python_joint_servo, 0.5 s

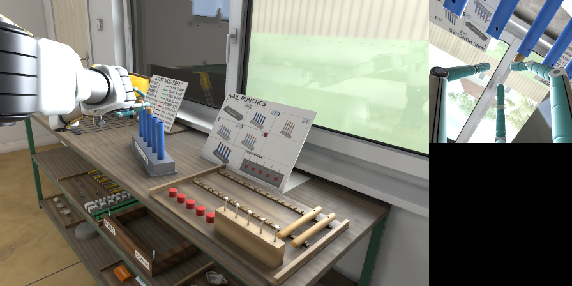R joints 81 -3 -112 58 15 -101 27, 823 -56 242, 73 -67 -14, 68 73 0, 40, tips 0 -27 200, 23 13 200, -23 13 199. Torso joints 346. Base. Camera -263 -519 509, 93 16 -34, 18 -98 4
arm.servo_j([1.415, -0.055, -1.951, 1.007, 0.261, -1.762, 0.464])
arm.gripper.move(0.040)
arm.move_thumb(0.000, -0.027, 0.200)
arm.move_index(0.023, 0.013, 0.200)
arm.move_middle(-0.023, 0.013, 0.199)
torso.move(0.346)
base.move(0.000, 0.000, 0.000)

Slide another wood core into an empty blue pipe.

arm.servo_j([1.494, 0.406, -1.776, 1.642, 0.386, -1.835, 0.416])
arm.move_middle(-0.023, 0.013, 0.200)
